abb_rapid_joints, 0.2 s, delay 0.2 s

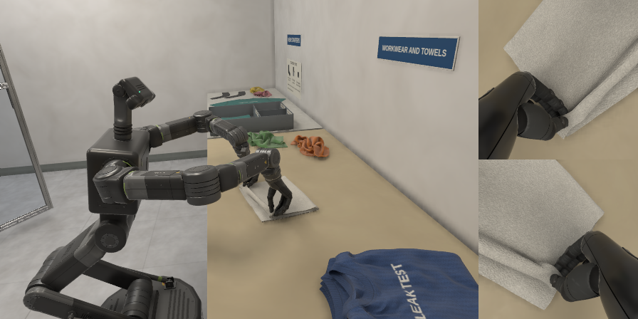R joints 111 32 -102 81 90 -72 35, 591 -155 829, -36 -8 -93, 90 22 -37, 0, tips 14 43 122, 16 61 126, 3 55 126, -13 50 122, -27 52 110. L joints 106 30 -93 96 80 -84 71, 524 86 827, -38 -2 -93, -92 -6 38, 0, tips 15 -39 125, 21 -54 126, 5 -54 126, -12 -47 121, -28 -49 109. Torso joints 164. Base. Camera 389 -1172 1458, 8 92 -37, 99 -11 -6
T_ROB_R: MoveAbsJ [110.6,32.4,-101.9,80.7,90.4,-72.0,35.4], vmax, fine, tool0;
T_ROB_R: g_MoveTo 0.1;
T_ROB_R: Set_thumb [14.1,42.8,122.3];
T_ROB_R: Set_index [16.1,60.5,125.6];
T_ROB_R: Set_middle [2.8,55.4,125.8];
T_ROB_R: Set_ring [-12.9,49.9,121.7];
T_ROB_R: Set_little [-27.5,52.2,109.5];
T_ROB_L: MoveAbsJ [105.7,29.7,-93.5,96.5,79.6,-83.6,71.1], vmax, fine, tool0;
T_ROB_L: g_MoveTo 0.0;
T_ROB_L: Set_thumb [14.6,-39.2,124.7];
T_ROB_L: Set_index [20.6,-54.0,126.1];
T_ROB_L: Set_middle [5.0,-53.6,125.7];
T_ROB_L: Set_ring [-12.1,-47.2,121.5];
T_ROB_L: Set_little [-28.0,-48.6,109.2];
Set_torso [164.0];
Set_base [0.0,0.0,0.0];

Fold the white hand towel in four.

T_ROB_R: MoveAbsJ [113.4,29.2,-102.0,74.4,96.7,-78.5,31.0], vmax, fine, tool0;
T_ROB_R: g_MoveTo 0.0;
T_ROB_R: Set_thumb [18.9,70.6,107.6];
T_ROB_R: Set_index [19.4,38.5,116.9];
T_ROB_R: Set_middle [4.4,45.3,120.1];
T_ROB_R: Set_ring [-12.9,49.8,121.7];
T_ROB_R: Set_little [-27.4,52.2,109.5];
T_ROB_L: MoveAbsJ [107.3,28.6,-91.6,92.4,84.9,-87.2,67.5], vmax, fine, tool0;
T_ROB_L: Set_thumb [20.0,-75.6,105.1];
T_ROB_L: Set_index [19.4,-32.5,116.0];
T_ROB_L: Set_middle [5.1,-42.6,120.8];
T_ROB_L: Set_little [-27.9,-48.5,109.2];
Set_torso [162.5];
Set_base [0.0,-0.1,0.0];
